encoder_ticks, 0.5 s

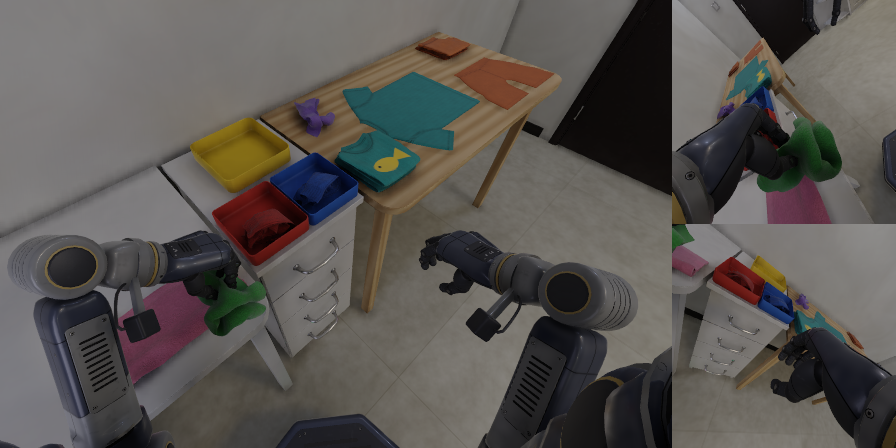R joints 42 -4 -14 136 37 -96 -36, 365 -215 877, 19 9 -98, 89 40 21, 32, tips 15 23 124, 21 70 125, 4 70 125, -13 71 122, -27 73 109. L joints 36 16 -24 125 48 -108 -36, 378 147 887, 6 -8 -99, -60 79 -10, 12, tips 15 -22 125, 21 -49 125, 6 -49 127, -12 -46 121, -28 -49 109. Torso joints 515. Base. Head -6 52. Camera 107 -13 1370, 62 -6 -78, -10 -100 0
2531,2007,1888,3600,2465,951,1637,32,15,23,124,21,70,125,4,70,125,-13,71,122,-27,73,109,2463,2225,1769,3472,2591,815,1639,12,15,-22,125,21,-49,125,6,-49,127,-12,-46,121,-28,-49,109,515,0,0,2048,1984,2634

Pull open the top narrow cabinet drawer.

2532,2008,1889,3599,2465,950,1636,32,15,23,125,21,70,126,4,71,125,-13,71,122,-27,73,109,2462,2225,1769,3472,2591,816,1640,0,19,-62,109,19,-29,115,5,-37,120,-12,-43,120,-28,-49,109,515,0,1,2050,1985,2634
